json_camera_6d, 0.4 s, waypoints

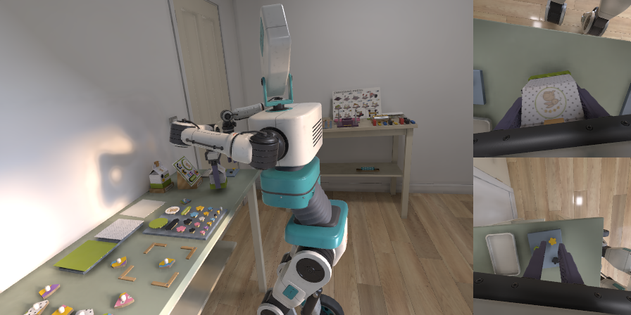R -24 16 1523, 12 95 29, 84 5 -53, 27. L -86 121 1301, 13 95 29, -5 30 -95, 81. Base. Camera 1377, -12 -95 -29
{"right": {"position": [-0.024, 0.016, 1.523], "rotation": [0.522, -0.313, 0.793, 0.844, 0.054, -0.534], "gripper": 0.027}, "left": {"position": [-0.086, 0.121, 1.301], "rotation": [0.991, -0.107, -0.083, -0.048, 0.299, -0.953], "gripper": 0.081}, "base": [0.000, 0.000, 0.000]}

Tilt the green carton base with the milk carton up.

{"right": {"position": [-0.024, 0.016, 1.522], "rotation": [0.518, -0.301, 0.801, 0.847, 0.048, -0.529], "gripper": 0.027}, "left": {"position": [-0.096, 0.089, 1.300], "rotation": [0.945, -0.326, -0.016, 0.108, 0.360, -0.927], "gripper": 0.077}, "base": [0.000, 0.000, 0.000]}
